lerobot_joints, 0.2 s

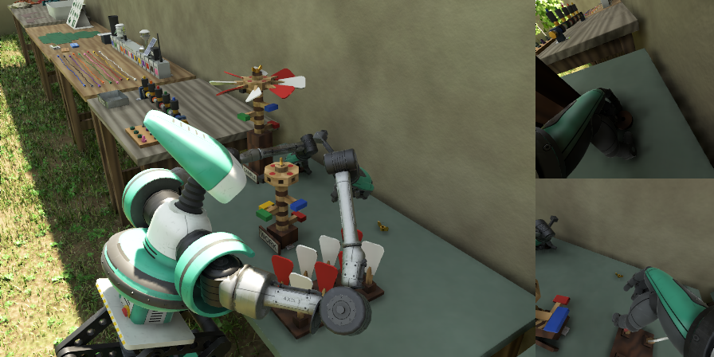R joints 114 61 -44 115 -90 91 -118, 541 -172 983, 0 42 -91, 100 -1 0, 32, tips 15 14 124, 14 79 125, 7 43 75, -10 40 66, -21 39 60. L joints 116 20 -91 31 49 -90 119, 798 379 738, 30 8 -95, 20 -98 -2, 29, tips 16 -17 107, 16 -77 108, 6 -44 74, -10 -40 66, -22 -39 59. Torso joints 42. Base. Camera -198 -976 1629, 46 75 -48, 84 -54 -3
{"right_j1.pos": 114.1, "right_j2.pos": 61.4, "right_j3.pos": -43.8, "right_j4.pos": 114.9, "right_j5.pos": -90.1, "right_j6.pos": 90.9, "right_j7.pos": -118.3, "right_grip.pos": 33, "right_thumb_x.pos": 15.0, "right_thumb_y.pos": 14.3, "right_thumb_z.pos": 124.3, "right_index_x.pos": 14.5, "right_index_y.pos": 79.1, "right_index_z.pos": 125.4, "right_middle_x.pos": 6.6, "right_middle_y.pos": 43.4, "right_middle_z.pos": 74.5, "right_ring_x.pos": -10.0, "right_ring_y.pos": 40.3, "right_ring_z.pos": 66.4, "right_little_x.pos": -21.2, "right_little_y.pos": 38.8, "right_little_z.pos": 59.7, "left_j1.pos": 116.3, "left_j2.pos": 19.9, "left_j3.pos": -91.3, "left_j4.pos": 31.1, "left_j5.pos": 49.4, "left_j6.pos": -90.2, "left_j7.pos": 118.5, "left_grip.pos": 30, "left_thumb_x.pos": 15.7, "left_thumb_y.pos": -16.6, "left_thumb_z.pos": 106.7, "left_index_x.pos": 16.0, "left_index_y.pos": -77.1, "left_index_z.pos": 107.7, "left_middle_x.pos": 6.0, "left_middle_y.pos": -43.7, "left_middle_z.pos": 74.3, "left_ring_x.pos": -10.1, "left_ring_y.pos": -40.2, "left_ring_z.pos": 66.3, "left_little_x.pos": -21.6, "left_little_y.pos": -39.0, "left_little_z.pos": 59.5, "t1.pos": 41.5, "forward.pos": 0.0, "left.pos": 0.0, "turn_left.pos": 0.0}

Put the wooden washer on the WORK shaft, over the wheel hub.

{"right_j1.pos": 114.1, "right_j2.pos": 61.3, "right_j3.pos": -43.8, "right_j4.pos": 114.8, "right_j5.pos": -90.2, "right_j6.pos": 90.9, "right_j7.pos": -118.3, "right_grip.pos": 33, "right_thumb_x.pos": 15.1, "right_thumb_y.pos": 14.2, "right_thumb_z.pos": 124.3, "right_index_x.pos": 14.5, "right_index_y.pos": 78.4, "right_index_z.pos": 125.4, "right_middle_x.pos": 6.6, "right_middle_y.pos": 43.5, "right_middle_z.pos": 74.6, "right_ring_x.pos": -10.1, "right_ring_y.pos": 40.4, "right_ring_z.pos": 65.8, "right_little_x.pos": -20.9, "right_little_y.pos": 38.7, "right_little_z.pos": 59.7, "left_j1.pos": 116.3, "left_j2.pos": 20.0, "left_j3.pos": -91.3, "left_j4.pos": 31.3, "left_j5.pos": 49.4, "left_j6.pos": -90.2, "left_j7.pos": 118.7, "left_grip.pos": 30, "left_thumb_x.pos": 16.2, "left_thumb_y.pos": -18.4, "left_thumb_z.pos": 106.6, "left_index_x.pos": 16.4, "left_index_y.pos": -74.6, "left_index_z.pos": 107.6, "left_middle_x.pos": 6.0, "left_middle_y.pos": -43.7, "left_middle_z.pos": 74.4, "left_ring_x.pos": -10.1, "left_ring_y.pos": -40.3, "left_ring_z.pos": 65.5, "left_little_x.pos": -21.0, "left_little_y.pos": -38.9, "left_little_z.pos": 59.8, "t1.pos": 41.5, "forward.pos": -0.1, "left.pos": 0.0, "turn_left.pos": 0.0}
